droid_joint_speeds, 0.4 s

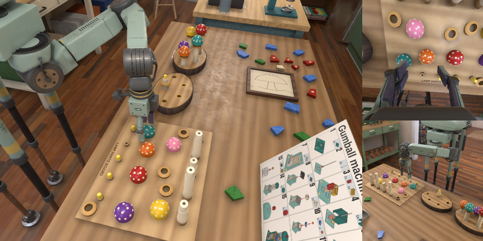R joints -55 108 76 126 68 91 106, 587 -74 115, 0 1 -100, 2 -100 -1, 70. Torso joints 591. Base. Camera 759 -581 689, -8 70 -71, 99 15 5

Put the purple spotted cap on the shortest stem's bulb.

[0.71, 0.08, 0.20, -0.22, 0.05, -0.11, -0.37, 0.42, -0.001, 0.000, 0.000, 0.000]
